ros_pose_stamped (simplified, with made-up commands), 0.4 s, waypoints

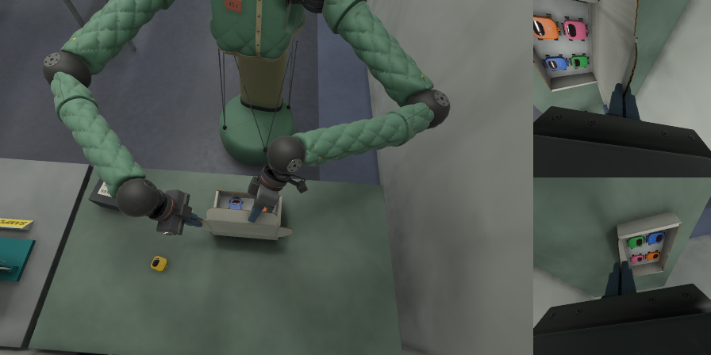R 903 33 160, -5 46 -89, -99 -13 -1, 2. L 866 191 218, 56 -27 -79, 83 11 55, 2. Base. Camera 1051 251 922, -40 -6 -92, -21 98 2
right_pose: {position: {x: 0.9027, y: 0.0328, z: 0.1602}, orientation: {x: -0.731, y: 0.639, z: 0.176, w: 0.162}}
right_gripper: {position: 0.0021}
left_pose: {position: {x: 0.8665, y: 0.1905, z: 0.2178}, orientation: {x: 0.658, y: 0.678, z: 0.104, w: 0.310}}
left_gripper: {position: 0.0021}
base: {forward: 0.0000, left: 0.0000, turn_left: 0.000}

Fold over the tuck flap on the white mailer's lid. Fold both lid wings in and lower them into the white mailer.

right_pose: {position: {x: 0.9024, y: 0.0326, z: 0.1598}, orientation: {x: -0.729, y: 0.640, z: 0.180, w: 0.159}}
right_gripper: {position: 0.0000}
left_pose: {position: {x: 0.8604, y: 0.1897, z: 0.2089}, orientation: {x: 0.632, y: 0.599, z: 0.251, w: 0.423}}
left_gripper: {position: 0.0000}
